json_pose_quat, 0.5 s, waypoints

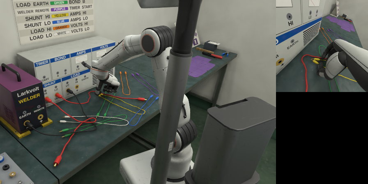R 691 81 32, 28 16 -95, 48 -87 0, 9, tips 25 45 155, 25 89 156, 9 62 105, -14 57 94, -30 55 85. Base. Camera -440 486 717, 75 -44 -49, -47 -88 8
{"arm": {"position": [0.691, 0.081, 0.032], "rotation": [0.042, -0.956, -0.247, -0.156], "gripper": 0.009, "thumb": [0.025, 0.045, 0.155], "index": [0.025, 0.089, 0.156], "middle": [0.009, 0.062, 0.105], "ring": [-0.014, 0.057, 0.094], "little": [-0.030, 0.055, 0.085]}, "base": [0.000, 0.000, 0.000]}

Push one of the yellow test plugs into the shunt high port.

{"arm": {"position": [0.686, 0.091, 0.015], "rotation": [0.042, -0.955, -0.251, -0.155], "middle": [0.008, 0.062, 0.105], "ring": [-0.015, 0.058, 0.093], "little": [-0.030, 0.056, 0.084]}}
